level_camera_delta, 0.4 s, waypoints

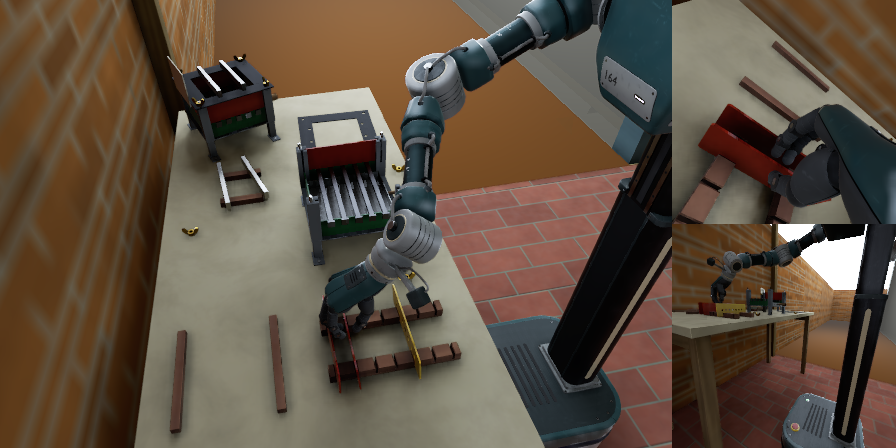R -10 723 500, -4 100 -1, -98 -4 -18, 13, tips 15 33 124, 24 61 125, 7 61 125, -10 41 66, -21 39 60. Base. Camera 1594, -3 68 73, 100 4 0

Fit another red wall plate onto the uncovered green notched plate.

R500510500500500500499t500501500i500499500m500499500r500500499l500500500 B500500500
